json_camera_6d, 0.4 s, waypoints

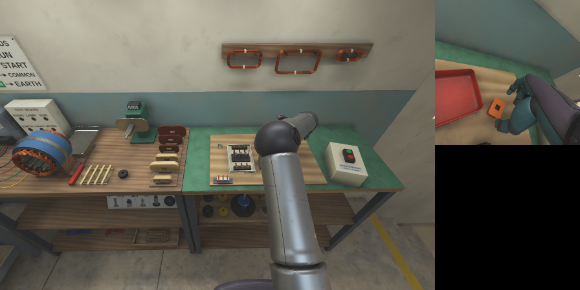R 369 -16 954, -5 71 71, 50 -59 63, 39, tips 15 10 124, 15 83 125, 6 44 75, -10 40 66, -22 39 60. Camera 730, 0 -72 -69
{"arm": {"position": [0.369, -0.016, 0.954], "rotation": [-0.864, -0.382, 0.327, 0.501, -0.595, 0.629], "gripper": 0.039, "thumb": [0.015, 0.010, 0.124], "index": [0.015, 0.083, 0.125], "middle": [0.006, 0.044, 0.075], "ring": [-0.010, 0.040, 0.066], "little": [-0.022, 0.039, 0.060]}}

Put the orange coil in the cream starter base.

{"arm": {"position": [0.372, 0.016, 0.990], "rotation": [-0.864, -0.384, 0.325, 0.501, -0.599, 0.624], "gripper": 0.038, "thumb": [0.015, 0.010, 0.124], "index": [0.015, 0.083, 0.125], "middle": [0.006, 0.044, 0.074], "ring": [-0.010, 0.040, 0.066], "little": [-0.021, 0.039, 0.059]}}
